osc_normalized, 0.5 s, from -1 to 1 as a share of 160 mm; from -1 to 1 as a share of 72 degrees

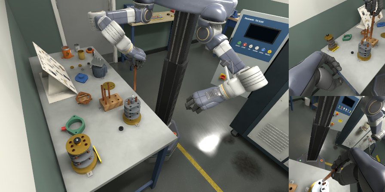R 394 -12 1191, -12 -15 -98, -86 50 3, 4, tips 15 36 125, 24 55 126, 6 56 125, -10 41 59, -22 40 54. L 422 330 1151, -22 -27 -94, -77 64 -1, 16, tips 15 -32 124, 24 -62 126, 7 -63 125, -10 -40 66, -21 -39 59. Base. Camera 958 414 1613, -64 -40 -66, -59 81 8

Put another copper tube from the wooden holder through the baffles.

[-0.014, 0.010, -0.266, -0.008, 0.000, 0.000, 1.00, 0.000, 0.000, 0.000, 0.000, 0.000, 0.000, 0.000, 0.000, 0.000, 0.000, 0.000, 0.000, 0.000, 0.000, 0.000, 0.000, 0.000, 0.000, 0.000, 0.000, 0.000, 0.66, 0.000, 0.000, 0.000, 0.000, 0.000, 0.000, 0.000, 0.000, 0.000, 0.000, 0.000, 0.000, 0.000, 0.000, 0.000, 0.000, 0.000, 0.000]
